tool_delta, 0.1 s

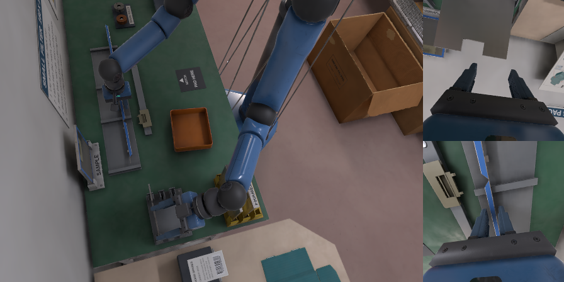R -235 1052 615, 1 100 0, -96 1 -27, 24. L -44 861 138, -84 50 -24, 27 0 -96, 70. Base. Camera 1082, 11 90 41, 99 -12 0

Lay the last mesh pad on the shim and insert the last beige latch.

R500500492 L500500500 B500500500
